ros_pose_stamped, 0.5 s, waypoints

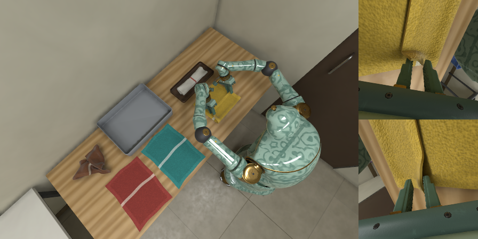R 566 -158 35, -57 1 -82, 82 -2 -57, 20. L 550 53 40, -57 -1 -82, -82 -4 57, 20. Base. Camera 379 514 1180, 25 -22 -94, -72 -70 -2
right_pose: {position: {x: 0.5660, y: -0.1583, z: 0.0349}, orientation: {x: -0.681, y: -0.667, z: 0.210, w: 0.215}}
right_gripper: {position: 0.0198}
left_pose: {position: {x: 0.5499, y: 0.0526, z: 0.0403}, orientation: {x: 0.688, y: -0.660, z: -0.215, w: 0.210}}
left_gripper: {position: 0.0200}
base: {forward: 0.0000, left: 0.0000, turn_left: 0.000}

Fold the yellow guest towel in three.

right_pose: {position: {x: 0.6116, y: -0.1568, z: 0.0474}, orientation: {x: -0.699, y: -0.684, z: 0.145, w: 0.150}}
right_gripper: {position: 0.0275}
left_pose: {position: {x: 0.5979, y: 0.0533, z: 0.0516}, orientation: {x: 0.707, y: -0.676, z: -0.149, w: 0.145}}
left_gripper: {position: 0.0276}
base: {forward: 0.0001, left: -0.0001, turn_left: 0.000}
